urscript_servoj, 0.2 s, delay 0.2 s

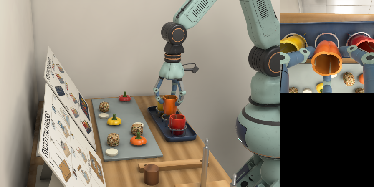R joints -17 8 122 -3 42 -52, 354 111 102, 0 1 -100, 32 95 1, 52, tips 0 -34 146, 29 16 146, -30 17 146. Torso joints 253. Camera 482 1495 616, -1 -94 -33, -100 0 2
servoj([-0.2923, 0.1339, 2.1277, -0.0586, 0.7274, -0.9109])
rq_move(162)
set_thumb([0.000, -0.034, 0.146])
set_index([0.029, 0.016, 0.146])
set_middle([-0.030, 0.017, 0.146])
set_torso([0.253])

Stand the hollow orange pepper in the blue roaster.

servoj([-0.2869, 0.1923, 2.1711, -0.0643, 0.6268, -0.9085])
rq_move(189)
set_thumb([0.000, -0.028, 0.144])
set_index([0.019, 0.011, 0.143])
set_middle([-0.020, 0.011, 0.143])
